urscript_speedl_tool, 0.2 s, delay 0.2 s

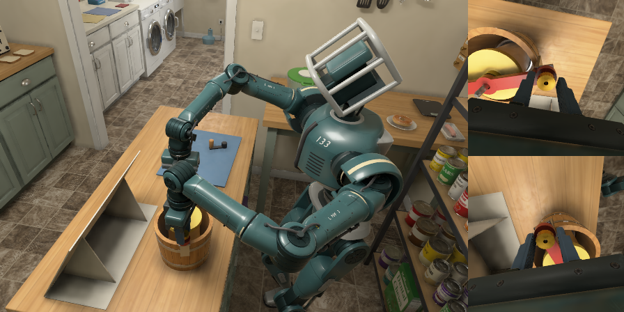R -128 707 780, 1 100 0, 100 -1 -9, 36. L -97 704 569, 1 100 0, -23 0 -97, 36. Base. Camera 1772, 4 60 80, 100 -6 0

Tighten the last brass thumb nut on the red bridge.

speedl(in_tool([0.003, -0.002, 0.000, 0.00, -0.01, -1.99]), a=5) # right
rq_move(172) # right
speedl(in_tool([0.000, -0.001, 0.002, 0.00, 0.00, -2.00]), a=5) # left
rq_move(171) # left
set_base([0.000, 0.000, 0.00])
